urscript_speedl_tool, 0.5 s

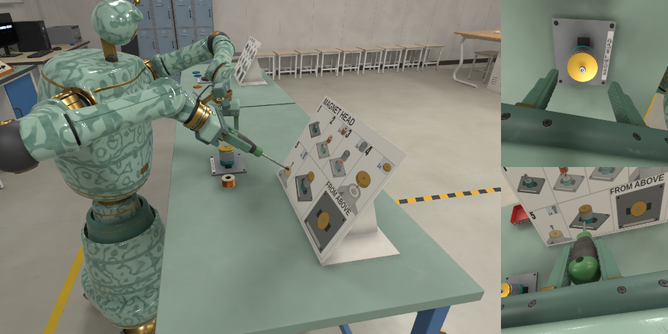R -23 319 710, 75 62 23, 23 9 -97, 32. L -100 420 1012, 0 100 1, -100 0 1, 72. Base. Camera 540, -1 48 88, 100 2 0

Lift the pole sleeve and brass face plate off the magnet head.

speedl(in_tool([0.000, 0.000, 0.000, 0.00, 0.00, 0.00]), a=5) # right
rq_move(255) # right
speedl(in_tool([0.004, -0.007, 0.102, 0.00, 0.00, 0.00]), a=5) # left
rq_move(88) # left
set_base([0.000, 0.000, 0.000])
